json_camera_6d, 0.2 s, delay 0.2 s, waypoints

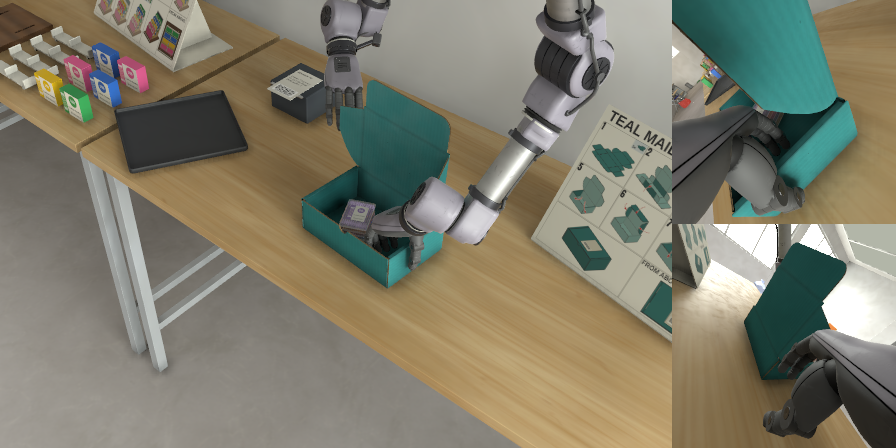R 35 -223 1707, 2 89 46, 8 46 -89, 52, tips 15 13 124, 24 80 125, 5 80 125, -14 81 121, -35 81 109. L 124 56 1512, 2 77 64, 54 53 -66, 52, tips 15 -13 124, 23 -80 126, 5 -80 125, -14 -81 122, -35 -81 109. Base. Camera 1915, 0 -74 -67
{"right": {"position": [0.035, -0.223, 1.707], "rotation": [0.997, -0.052, 0.061, 0.078, 0.456, -0.887], "gripper": 0.052, "thumb": [0.015, 0.013, 0.124], "index": [0.024, 0.080, 0.125], "middle": [0.005, 0.080, 0.125], "ring": [-0.014, 0.081, 0.121], "little": [-0.035, 0.081, 0.109]}, "left": {"position": [0.124, 0.056, 1.512], "rotation": [0.843, -0.361, 0.400, 0.538, 0.530, -0.656], "gripper": 0.052, "thumb": [0.015, -0.013, 0.124], "index": [0.023, -0.080, 0.126], "middle": [0.005, -0.080, 0.125], "ring": [-0.014, -0.081, 0.122], "little": [-0.035, -0.081, 0.109]}, "base": [0.000, 0.000, 0.000]}

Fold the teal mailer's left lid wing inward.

{"right": {"position": [0.037, -0.223, 1.707], "rotation": [0.997, -0.054, 0.061, 0.080, 0.456, -0.886], "gripper": 0.052, "thumb": [0.014, 0.013, 0.124], "index": [0.023, 0.081, 0.125], "middle": [0.005, 0.080, 0.125], "ring": [-0.014, 0.081, 0.121], "little": [-0.035, 0.082, 0.109]}, "left": {"position": [0.124, 0.057, 1.512], "rotation": [0.842, -0.359, 0.403, 0.540, 0.537, -0.648], "gripper": 0.052, "thumb": [0.015, -0.013, 0.124], "index": [0.024, -0.081, 0.125], "middle": [0.005, -0.080, 0.125], "ring": [-0.014, -0.080, 0.122], "little": [-0.035, -0.080, 0.109]}, "base": [0.000, 0.000, 0.000]}
